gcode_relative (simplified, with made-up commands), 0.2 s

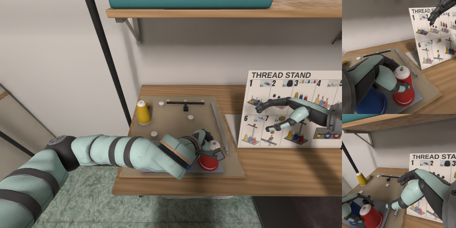R 459 -258 1005, 8 76 -64, 99 -11 0, 60, tips 13 3 105, 18 75 105, 3 76 105. L 435 -133 890, -2 -65 -76, -100 4 0, 38, tips 13 -14 104, 18 -63 105, 4 -65 106. Base. Head 0 31. Camera 208 -2 1273, 71 0 -71, 0 -100 0

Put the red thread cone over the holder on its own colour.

T1 G91 G1 X0.0 Y0.0 Z0.0 A0.0 B0.0 C0.0 S60.3
T2 G91 G1 X0.0 Y0.0 Z0.0 A0.1 B0.1 C0.5 S37.1
T2 M100 (thumb) -1.0 12.1 1.0
T2 M100 (index) 0.1 -7.1 1.0
T2 M100 (middle) -0.1 -5.0 1.0
